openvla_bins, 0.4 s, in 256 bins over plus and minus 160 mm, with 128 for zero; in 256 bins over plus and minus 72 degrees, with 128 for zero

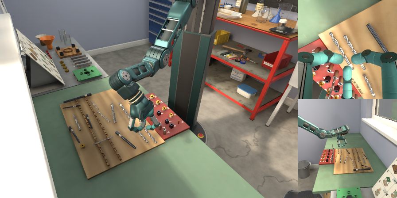R -19 122 819, 9 75 65, -90 -21 37, 19, tips 0 -18 136, 15 9 136, -16 9 136. Base. Camera 657, 1 -80 -60

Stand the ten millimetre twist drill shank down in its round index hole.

128 133 132 128 129 129 41 128 126 128 131 129 128 127 129 128 128 128 128
